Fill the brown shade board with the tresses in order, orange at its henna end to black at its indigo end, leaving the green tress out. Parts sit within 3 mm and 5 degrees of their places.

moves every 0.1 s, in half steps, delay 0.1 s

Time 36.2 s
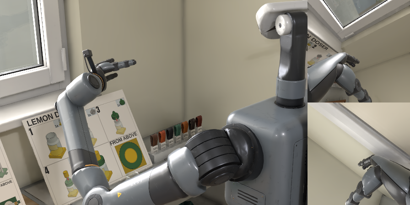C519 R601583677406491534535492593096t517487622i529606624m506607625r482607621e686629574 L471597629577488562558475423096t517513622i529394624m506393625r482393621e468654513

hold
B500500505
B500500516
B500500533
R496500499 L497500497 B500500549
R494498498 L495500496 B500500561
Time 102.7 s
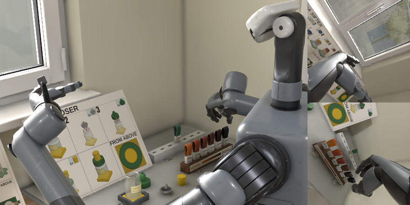C519 R557664676536584541425500566031t517523623i526570624m506571624r487540566e639650617 L435597571544488589586475455096t517513622i529394624m506393625r482393621e481654465

done
